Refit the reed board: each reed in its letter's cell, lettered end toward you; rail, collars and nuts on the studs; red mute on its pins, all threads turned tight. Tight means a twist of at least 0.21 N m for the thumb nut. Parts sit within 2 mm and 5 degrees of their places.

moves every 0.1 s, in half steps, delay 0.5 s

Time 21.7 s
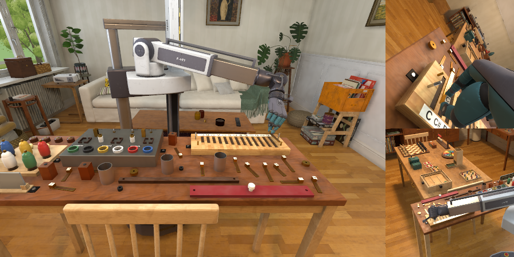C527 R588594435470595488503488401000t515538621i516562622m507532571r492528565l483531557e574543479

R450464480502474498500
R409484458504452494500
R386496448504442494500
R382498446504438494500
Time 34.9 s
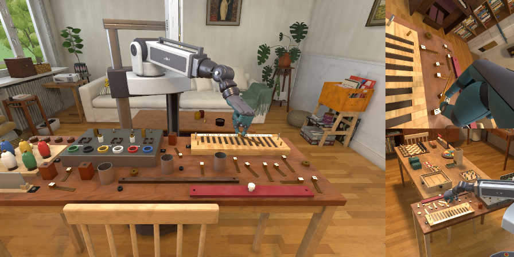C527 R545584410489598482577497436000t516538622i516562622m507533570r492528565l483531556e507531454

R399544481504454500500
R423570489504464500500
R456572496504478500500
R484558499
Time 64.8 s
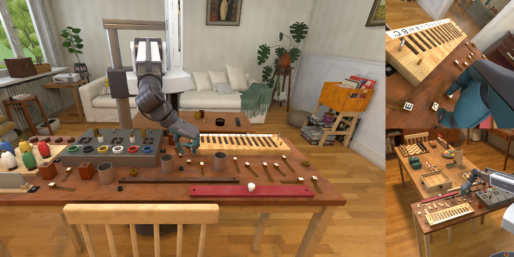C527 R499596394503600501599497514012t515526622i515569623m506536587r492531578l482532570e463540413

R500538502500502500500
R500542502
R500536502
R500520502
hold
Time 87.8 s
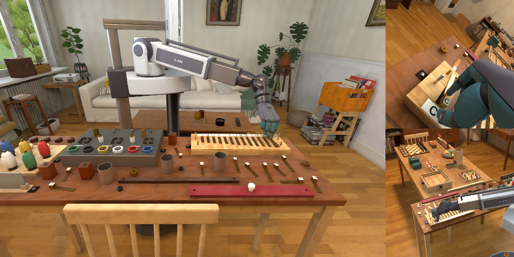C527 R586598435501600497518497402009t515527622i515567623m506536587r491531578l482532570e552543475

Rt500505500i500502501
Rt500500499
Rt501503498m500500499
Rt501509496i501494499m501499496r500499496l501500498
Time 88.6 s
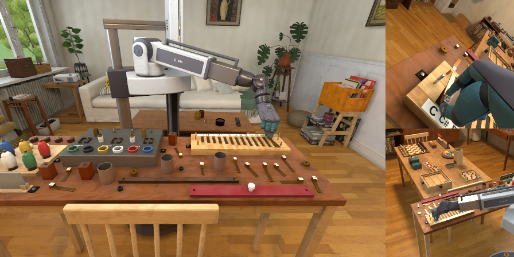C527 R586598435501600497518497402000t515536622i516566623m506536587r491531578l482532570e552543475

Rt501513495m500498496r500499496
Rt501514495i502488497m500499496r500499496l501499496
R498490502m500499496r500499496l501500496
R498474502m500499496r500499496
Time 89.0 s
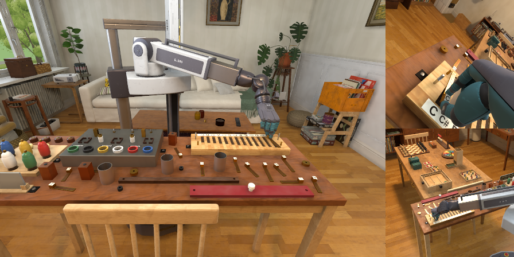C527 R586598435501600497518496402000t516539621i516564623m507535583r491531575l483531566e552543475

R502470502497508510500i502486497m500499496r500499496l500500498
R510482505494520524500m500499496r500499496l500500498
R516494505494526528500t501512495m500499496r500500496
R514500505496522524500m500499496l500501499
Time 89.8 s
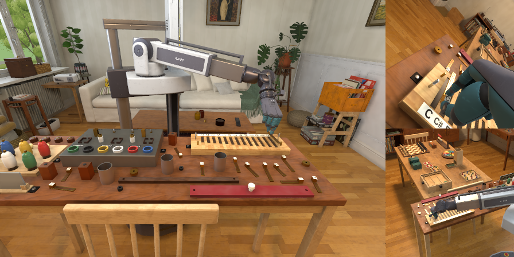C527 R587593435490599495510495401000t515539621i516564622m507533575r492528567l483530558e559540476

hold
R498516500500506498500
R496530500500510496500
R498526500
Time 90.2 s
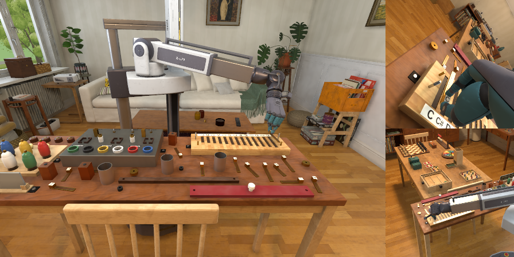C527 R588593436480598494501494400000t515539622i516563622m507532571r492528565l483531557e569540477

R498516502
R501508506
R503504508500500496500
R498502504506500482500
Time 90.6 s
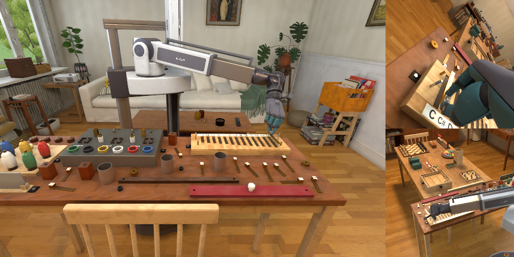C527 R588595436480598494498494400000t515539622i516563622m507532571r492528564l483531557e570541477

R490504501511500469500
R490502499508500475500
R492502497503500488500t503511496i501491498
R496502498500500496500t501504499i500497500r500500499
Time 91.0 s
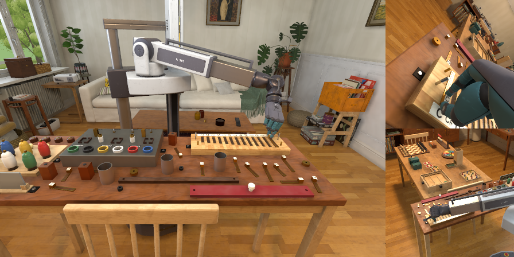C527 R589598436481598495497494400000t515539622i516563622m507532571r492528564l483531557e570545477

Rt499500500i500501500r500500501l501500500
Rr499500500l500500499
Rt500499500i500501500r500500499l499500500
Ri500501500r500500499l500500501
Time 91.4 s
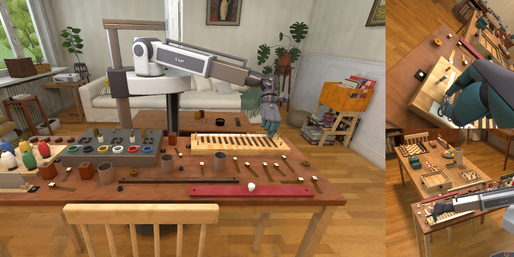C527 R588599436497600500496500400000t515539621i516563622m507532571r492528564l483531557e563543476

Rt500497499i500503500l500500501
Rt500490500i499506501m500500503r500500503l501500504
Rt500487500m500499507r500501506l500501505
Rt500486500i499503500m500502510l500500510
Rt501488501i499500500m500502506r499502509l500500505
Ri500499500m500501504l500500506
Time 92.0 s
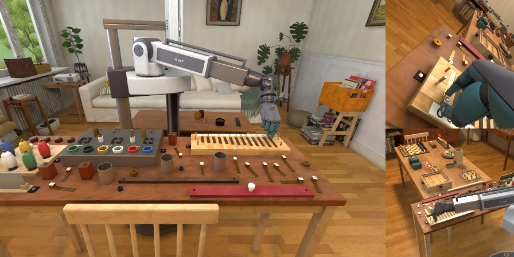C527 R588599436498600500496500400000t514537622i516565623m507532571r492528564l482531556e562543475

Rm500501503r499502505l500500504
Ri500499500r500501503l500501506
Rt501499501m500501503r500501502l500501502
Rm499502505l500501502
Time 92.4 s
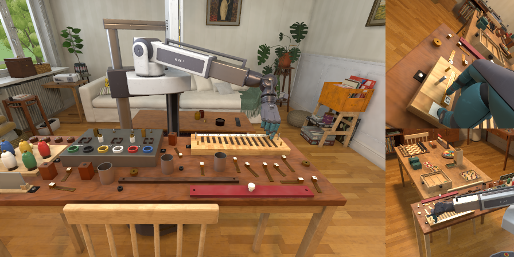C527 R588599436498600500496500400012t514525621i515570623m507533578r492529570l482531563e562543475

Rt500501501l500501502
R498498502t500502501
R498478502t500502500m500501501
R498458496498496500500t500503500
R499448468500474504500
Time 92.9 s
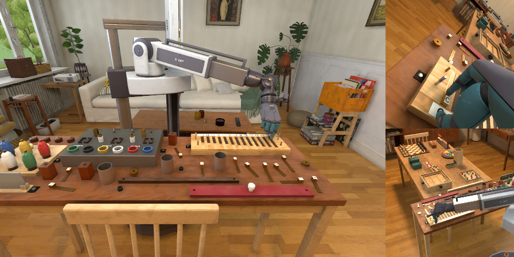C527 R588599436498600500496500400015t515521622i515569623m507534582r492531578l482531569e562543475

R501454438499452508500t500502500
R503472416497434510500
R502492406495426510500
R502500400495422510500
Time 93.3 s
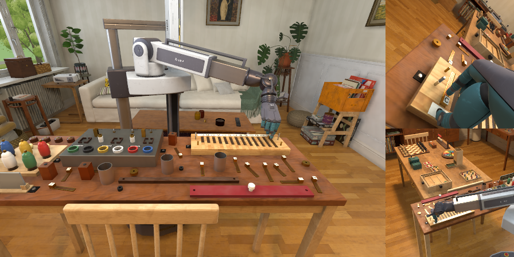C527 R588597436498600501496500400014t515523623i515569623m506536586r491532579l482532570e561542475

R502500400493420509500
R500500400489420507500
R500500400490422505500
R500500400490422505500
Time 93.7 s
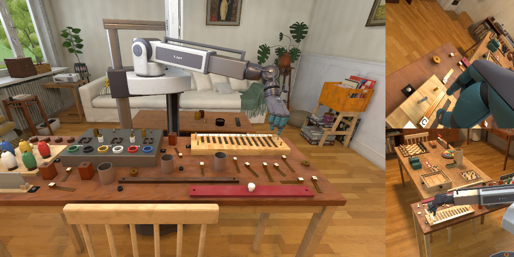C527 R589588424493600499528501404012t515525622i515569623m506536587r491532579l482532570e557534464

R500502400488422503500
R498516407488428501500
R499532422490438499500
R498542452494460499500
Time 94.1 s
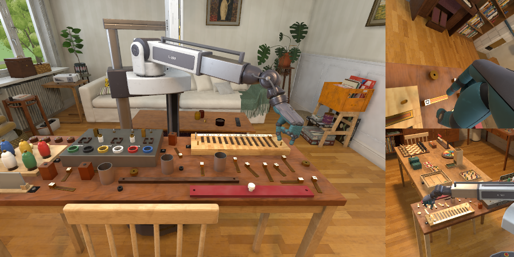C527 R590588402489599488576501435012t515526622i515569623m506536587r491532579l482532570e550534441

R498542480498482500500
R496528498
R498510502
hold
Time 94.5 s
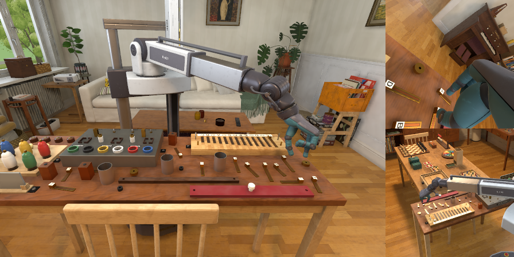C527 R591589381496597475599501486012t515526622i515569623m506536587r491532579l482532570e545535414

hold
R502518498500502498500
R502534494
R501540492498502500500
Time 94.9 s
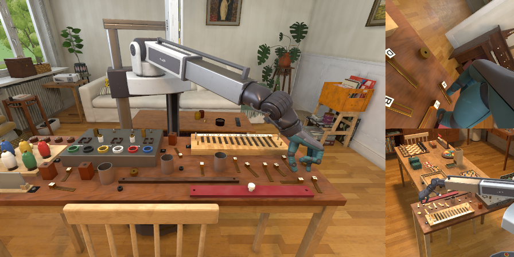C527 R591597374501596473600501504012t515526622i515569623m506536587r491532579l482532570e545542404

R499534492
R498518496
R498506500
Rt499502500i500496500
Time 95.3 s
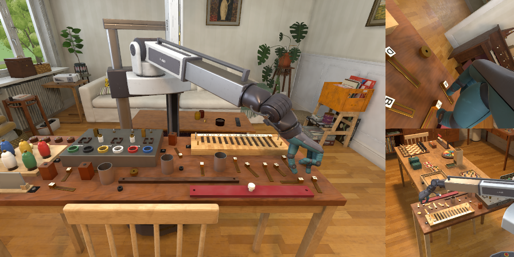C527 R592600374501596473600500503012t515526622i515569623m506536587r491532579l482532570e545544404

Rt500505500i501493499
hold
Rt501506500
Rt501505500i500501500
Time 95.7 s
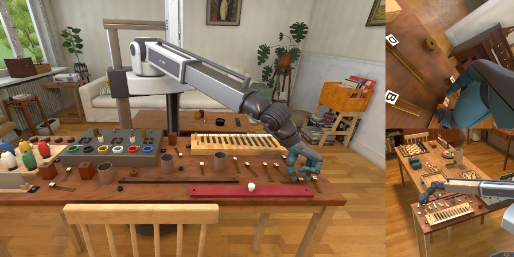C527 R592605372501596472600500503012t515526622i515569623m506536587r491532579l482532570e545550403

Rt501505500
Rt501505500
Rt501505500i500501501
Rt501505500
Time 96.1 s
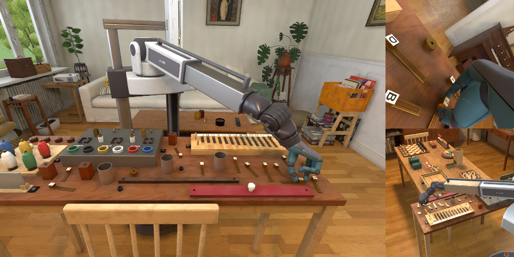C527 R592605372501596472600500503005t514529622i516563622m506536587r491532579l482532570e546550403

Rt501505500i499506501
Rt501505499
Rt501505499
Rt501505500i500501500
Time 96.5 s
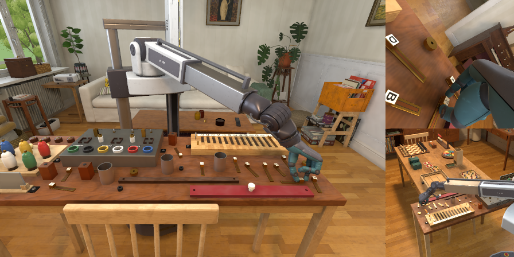C527 R592605372501596472600500503001t514534622i516564622m506536587r491532579l482532570e545550403

Rt501504500
Rt501504500
Rt501503498i500495499
Rt502509496i501489498m500498497r500499496l501500498
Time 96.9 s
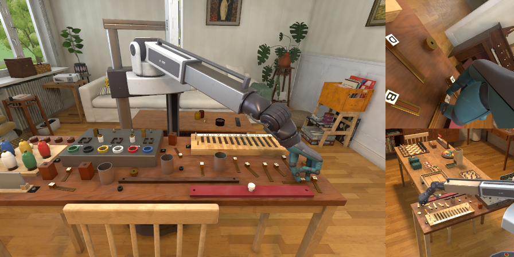C527 R592605372501596472600500503000t514538622i515569623m506537587r491532579l482532570e545550403

Rt503514493i502484497m500498496l501499496
Rt503514494i502484497m500498496r500499496l502499496
Ri502485497m501498496r500499496l502499496
Rm501498496r500499496l502500496
Rm500498496r500499496l501499496
Rt502514494i502486497m500498496r500499496l501499496
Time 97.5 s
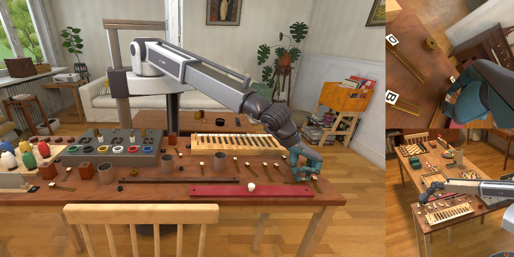C527 R592605372501596472600500503000t514541622i515567623m506537586r491531577l482532569e546550403

R498498502m500498496r500499496l500499496
R498476502
R494450505500498500500t502512495i502489498m500499496r500499496
R482426525498484500500t501507497i501493499m500499496r500499496l500501498
R466418547496468502500t501506498i501495499m500499496r500500496l500501499
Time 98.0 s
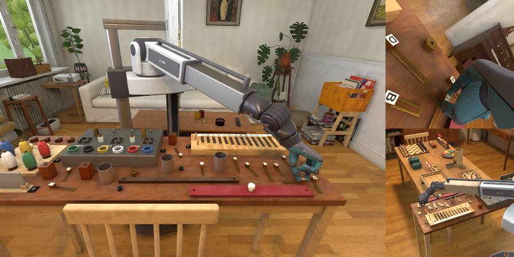C527 R592605372501596472600500503000t514541622i515566623m507536583r492530573l484531563e545550403

R448442572494448501500i501493499m500499496l500501500
R434474593494434501500t501508497i501492499m500499496
R427492600492428499500t501510496i501490498m500499496r500501497l501500500
R425498604492424499500t501512495i501489498m501499496
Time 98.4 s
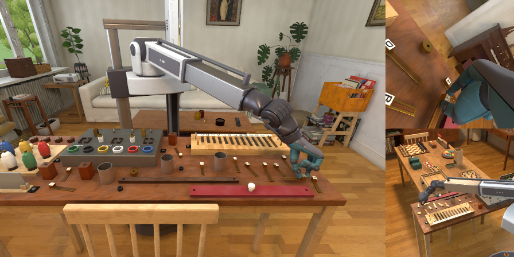C527 R592600372501596472600500503000t515541622i515566623m506535581r492529569l483530559e545545403

R425500604492424499500t501513494i501488497m501499496r500500497
R425502602494424498500t502514494i502486497
R425502600494424496500m500499497
R427502600494426496500
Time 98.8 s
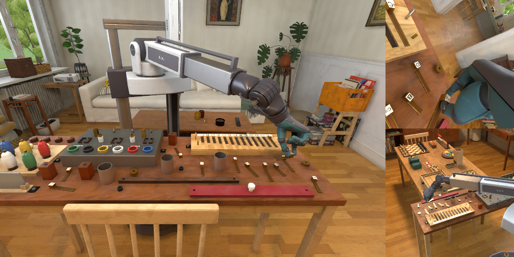C527 R582588386510595469593502537000t515540622i516566623m506534576r492529566l483531558e534535410

R429504598496428496500
R434508589498432496500
R455524560500454498500
R477536532500476500500
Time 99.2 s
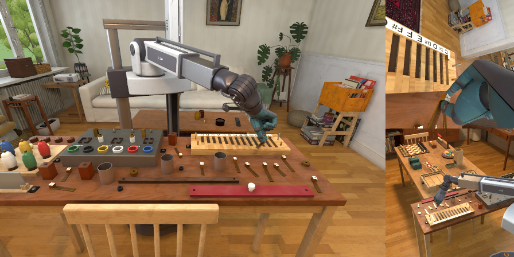C527 R567588408528592473559505580000t514541621i515566623m507533571r492529564l483531557e521535420

R491526513500490500500
Rt501511496i502488498
Rt501509496i502490498
Rt500505498i500495499
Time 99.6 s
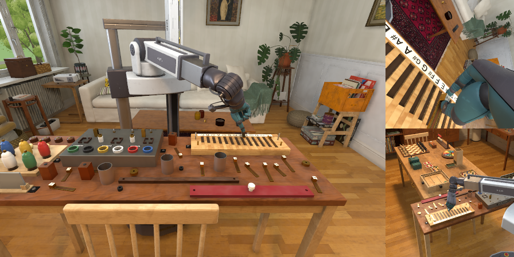C527 R553588429543589488511508599000t515541621i515566623m507533570r492529564l483531557e514535430

R498504500502498500500i500496499m500500502r499501499l500500502
R496516500508494499500m500500503r499501500l500500503
R496526498512492499500
R498524498510494499500
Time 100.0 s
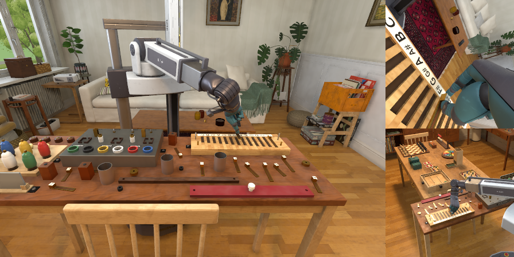C527 R550593433545589492501508600000t515541621i516566623m507532570r492529564l483531557e513539432

R498518502504498500500
R494510505
R491504507500500502500
R498502504505500516500
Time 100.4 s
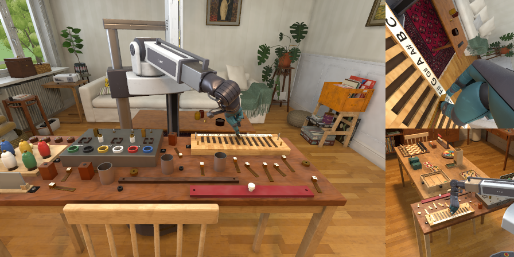C527 R550594433545589496499505600000t514539622i515565623m507532571r492529565l483531557e514541430

R506502501509500531500t502508497i501495499m500500501r500500499
R508502499508500527500t503511496i501494499r500500498
R506502499503500512500t502508497i501495499m500500499l501500500
R502502500502500504500t500502500i500498500m500500499r500500499l501500500
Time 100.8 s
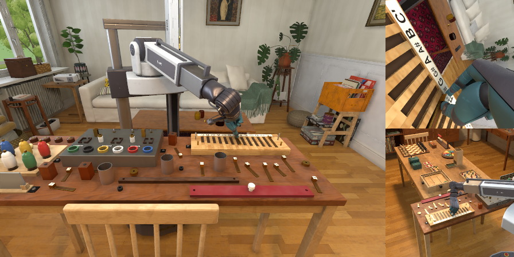C527 R549598433545589501496501600000t514539622i515565623m507532572r492530566l483531558e514545427

Rt499498501i500499500r499500500l499500500
Ri499500500r499500500l500500501
Rt500497500
Ri500501500l501500500
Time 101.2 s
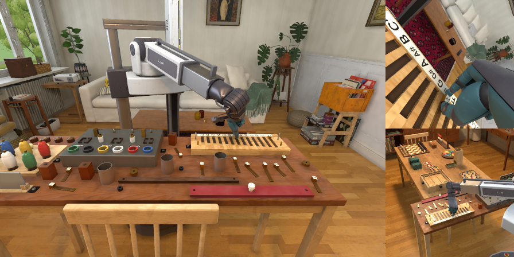C527 R550599433530595505497496600000t514539622i516565623m507532573r492530566l483531558e521545425

Rt500495500i500503500m500500501
Rt501488500i500507500m500500504r500500503l500500502
Rt502485500i500506500m500500507r500500505l501499505
Rt502485500i500503500m499500507r500500506l500501508
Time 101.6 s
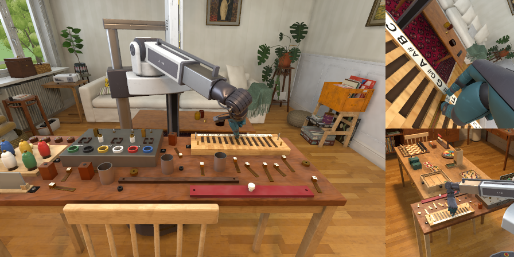C527 R550599433528596506497495600000t513538622i515566623m507533572r491529566l482530558e522545424

Rt502488501i500499500m499503509r500500506l500501505
Ri500497500r500500505l500501504
Rt502494501i500497500m500503505r500501503
Rt502496501m500501503r500502504l500502506
Rm500501502
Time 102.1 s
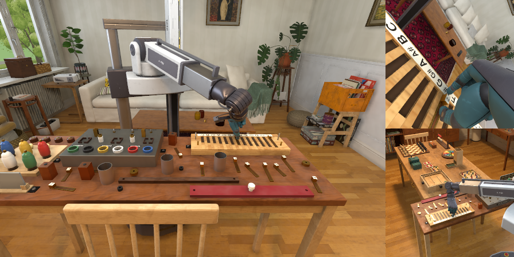C527 R550599433529596506497495600009t514529621i515572623m507532577r491529570l482530561e523545424

Rt502499501m500501502
hold
Rt502501501
hold
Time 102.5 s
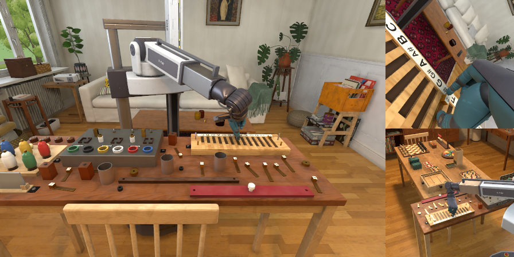C527 R550599433529596505497495600016t514522621i515570623m506535585r491530576l482531566e522545424

R498500502t503502501
R498478502
R500454502t502503501
R498444502t499502500
R498450502t498502499
R498470502
hold
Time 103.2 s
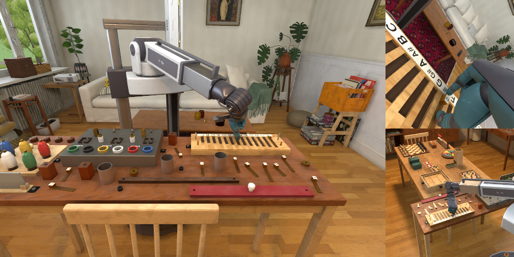C527 R550598433529596505497496600015t515522622i515569623m506536587r491531579l482533571e522545424

hold
hold
R498500500 B500503500
B501513500
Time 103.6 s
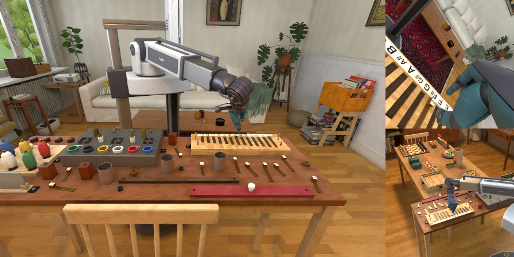C527 R550588433528596505497495600013t516525623i515569623m506536587r491531579l482533571e522536425

B502526500
B503539500
B504549501
B504555501
